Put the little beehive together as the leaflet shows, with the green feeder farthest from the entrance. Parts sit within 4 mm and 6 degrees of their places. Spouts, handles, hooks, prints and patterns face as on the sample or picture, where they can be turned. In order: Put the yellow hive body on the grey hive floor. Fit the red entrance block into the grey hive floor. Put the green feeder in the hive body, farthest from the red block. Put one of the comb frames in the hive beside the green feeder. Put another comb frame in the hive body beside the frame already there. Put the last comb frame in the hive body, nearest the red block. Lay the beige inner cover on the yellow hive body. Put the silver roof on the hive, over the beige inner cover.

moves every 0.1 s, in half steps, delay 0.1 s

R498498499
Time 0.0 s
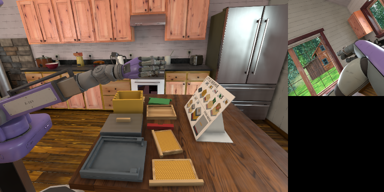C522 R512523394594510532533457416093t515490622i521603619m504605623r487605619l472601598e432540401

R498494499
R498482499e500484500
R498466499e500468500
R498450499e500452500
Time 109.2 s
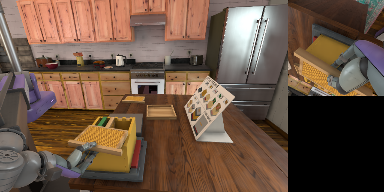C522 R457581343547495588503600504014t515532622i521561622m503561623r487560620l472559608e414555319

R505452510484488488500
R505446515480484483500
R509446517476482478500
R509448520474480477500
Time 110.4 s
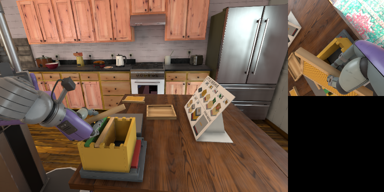C522 R461557352516527595545584469014t515532622i521561622m503561623r487560620l472559608e421526332

R507470523473478479500
R508474526475478480500
R508476526474478482500
R509478524474478482500
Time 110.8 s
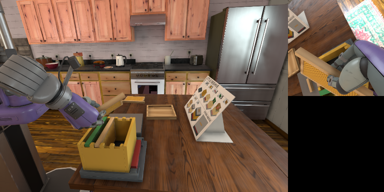C522 R463552357506543590562569463014t515532622i521561622m503561623r487560619l472559608e422518339

R507480523474478482500
R506482525474478482500
R506484525474476482500
R506486525474476482500t500518493m501495498
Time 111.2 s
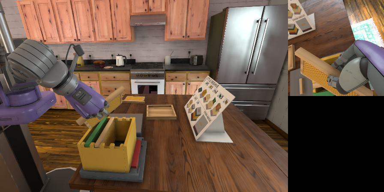C522 R464549361499559581576553462014t515532622i521561622m503561623r487560619l472559608e424513346

R508488526474476484500
R508490526473476483500
R506494525473476483500
R506498525473476483500
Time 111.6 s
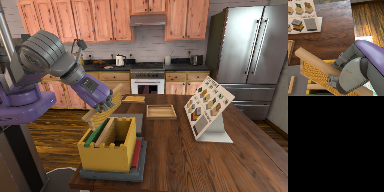C522 R466547365494574567587537468014t515532622i521561622m504561623r487560619l472559608e425509354

R505500526473476483500
R504500524472476485500
R504504524472476485500
R504508524472476485500
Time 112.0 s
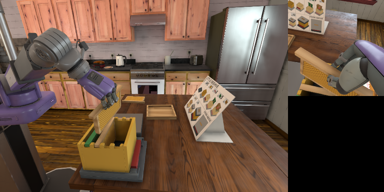C522 R467548369493586550595521478014t515532622i521561622m504561623r487560619l472559608e424508362

R504514521473478486500
R502518520475480487500
R501522517478482489500
R500520512484486492500
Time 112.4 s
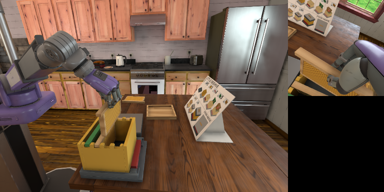C522 R468551373495595532599509490014t515532622i521561622m504561623r487560619l472559608e423510370

R499512506491492495500
hold
hold
hold
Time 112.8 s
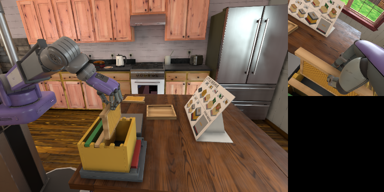C522 R469554374497597524600504497014t515532622i521561622m504561623r487560619l472559608e422512373

hold
Rt499518493
R498498499
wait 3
R498516499500498500500
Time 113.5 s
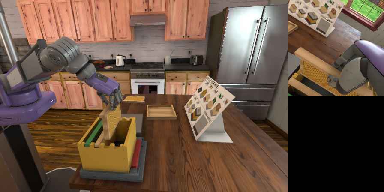C522 R469554374497597525600504496014t515532622i521561622m504561623r487560620l472559608e422512373

R498536499
R498558499502498501500
R500570500
R500580500501500503500
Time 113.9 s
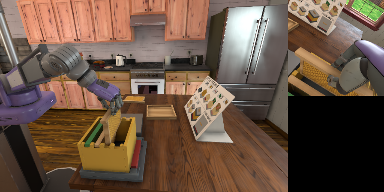C522 R468561374496597525600505498014t515532622i521561622m504561623r487560620l472559608e423518373

R500574500500500504500
R497558501
R497542501499500502500
R497530501
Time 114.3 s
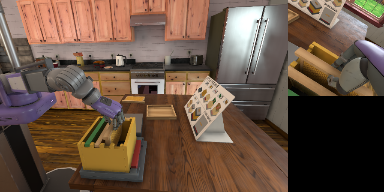C522 R469576374494596526600507498014t515532622i521561622m504561623r487560620l472559608e423531372

R500524500
R499520502
R499518502
hold
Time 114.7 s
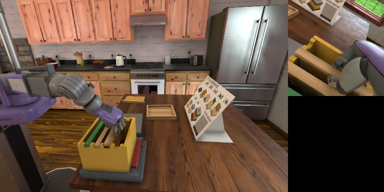C522 R469582374494597525600507498014t515532622i521561622m504561623r487560620l472559608e424536373

R498502499
hold
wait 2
R499498502t499509497i500496499m500497499r500499500
R499500502t499500500i500499500m500501500r500501500
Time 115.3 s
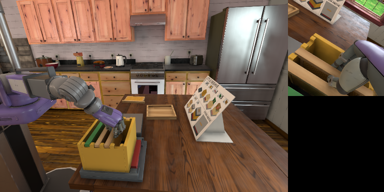C522 R469584374494597525600507498014t515532622i521561622m504561623r487560620l472559608e423537373

Rt500499500i500501500l500501500
Rm500501500r500501500
R498496499t500500499i500501500m500501500r500501500l500502500
R500490500t500499500i500502500m500502500r500502500l500502500
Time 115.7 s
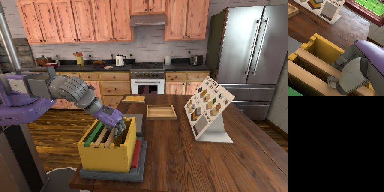C522 R469584374494597525600507498017t515530622i521562623m504562623r487561620l472559608e423537373

R500482500t500497500i500504500m500504500r500504500l500503500
R501476503502502501500t500498500i500502500m500502500r500502500
R502470513500508504500t500496500i500504500m500504500r500505500l501503500
R504464528500516507500t500494500i500507500m500507500r500508500l500510500
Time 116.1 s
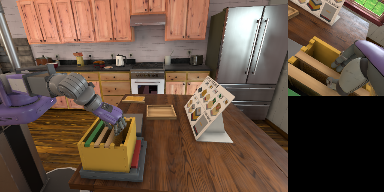C522 R469580374493596526600508497023t515528622i521565623m504565623r487564620l472562608e424535373

R507464558500524512500t500492500i500510500m500510500r500509500l500511500
R508468587501530514500t500490500i500511500m500511500r500510500l499514499
R507478607500532516500t500489500i500511500m500511500r500511500l500514498
R505486615501532514500t500488500i500511500m500511500r500513500l501510498
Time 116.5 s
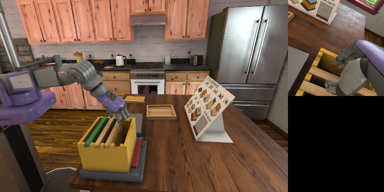C522 R470574387490596527597516479042t515519622i521576623m504576623r487575620l472575608e426528385

R502496616500532512500t500488500i500510500m500511500r500513500l501510498
R502502616499532509500t500488500i500511499m500512500r500513500l500509497
R502508616499530509500t500488500i500511498m500512500r500511500l499510497
R502514616498528508500t500488500i500511498m500512500r501509500l499508497
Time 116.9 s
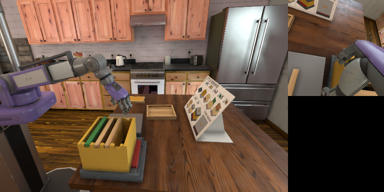C522 R471574411489595529588523458070t515505622i521590623m504590623r487591620l473588604e427525409

R502518613499530506500t500489500i500511498m500511500r500510500l500508497
R503520614497530505500t500489499i500511497m500511499r500510499l500510495
R502522613497530505500t500489497i500511496m500511497r500512497l500511494
R502524613498530503500t500488495i500510495m500511495r500511495l499512492
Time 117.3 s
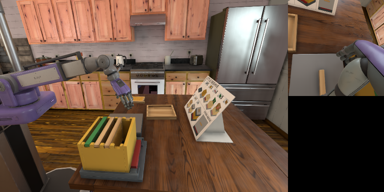C522 R472578434490595529576526440093t515491622i521603619m504604623r487603620l472599600e429528433

R502526613498530503500t500488494i500511493m500510494r500512493l500508494
R503528611496530502500t503492496i500505496m500508495r500509495l500505496
R504528613496530500500t500496498i500505496l500505496
R504528613496530500500t500499499r500502499
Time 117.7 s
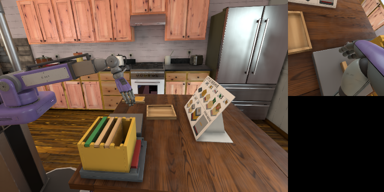C522 R473583457495596528561525425093t516478616i521614613m504616616r487616613l472609593e430532457

R504528613496530500500
R503530611496530500500
R504530610495530497500
R503532611495530497500
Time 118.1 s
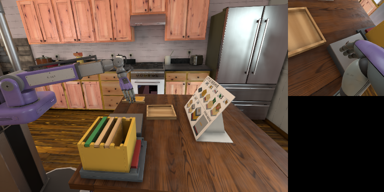C522 R474590480501597524544521413093t515478616i521616612m504617616r487617612l472613590e433537481

R503532611493530496500
R504534613493530496500
R505532611491530495500
R504534610491532495500
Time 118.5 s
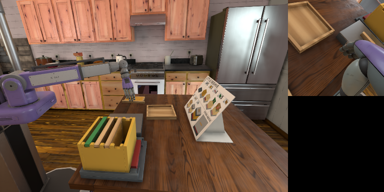C522 R475597503509598518524515404093t515478616i521616612m504617616r487617612l472613590e437544506

R504536610490532494500
R504540605490532494500
R505540596488534493500
R501538583490532494500
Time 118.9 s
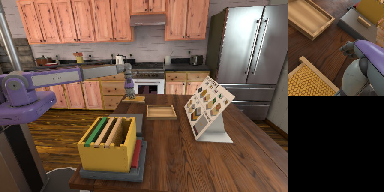C522 R477605525516598507502506400093t515478616i521616612m504617616r487617612l472613590e442552532

R501530557491526495500
R501524533493520496500
R499512513497512498500
hold
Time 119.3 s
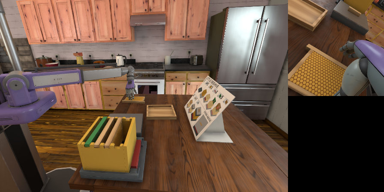C522 R477611535520598497484500401093t515478616i521616612m504617616r487617612l472613590e447561549

hold
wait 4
R500496496
hold
hold
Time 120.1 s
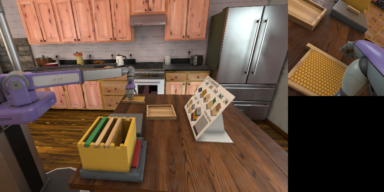C522 R477611536520598497484500401093t515478616i521616612m504617616r487617612l472613590e448561550

hold
R498518496
R498534496499500497500t500502501i500496502m500498501r500498501l500498501
R498536499t500505503i500493505m500494504r500494504l500495504
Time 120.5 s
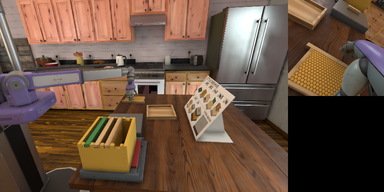C522 R477614535520598497484500401093t515478616i521616612m504617616r487617612l472613590e448562550

R498522499t500509504i500490506m500491505r500491506l500492506
R498510499t500510505i500489506m500489506r500489506l500491507
Rt500508504m500495503r500494503l500495504
Rt500500501i500498501m500496502r500498501l500496503
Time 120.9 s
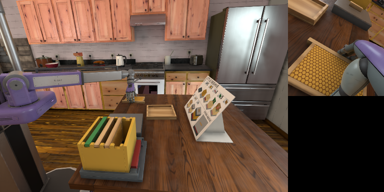C522 R477618535521598496484500401093t515485619i521607618m504607621r487609618l472604597e447567550

Rt500498498i500496502m500500499l500496503
Rt500505500i500493502m500498500r500498501
Rt500514502i500490503m500496500r500496501
Rt500516504i500490503
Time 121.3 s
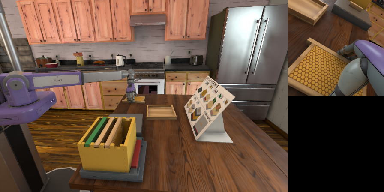C522 R477618535521598496484500401093t515484619i521605618m504606622r487609618l472600599e447567550

Rt500515503i500488504m500493502l500499501
Rt499515502i500487504r500498501l500497501
Rt499515502
Rt498515502i499486504l500498501
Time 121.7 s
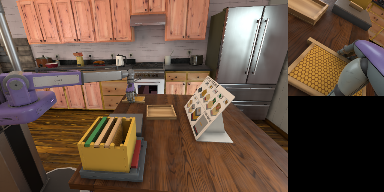C522 R477618536521598497484500401093t516487621i521606618m504606622r487609618l472598600e447567550

Rm500492502r500496502
R499496495
R498478487r500495502
R498458473t497514501m501492501r501493502l500501500
R494446445502502501500
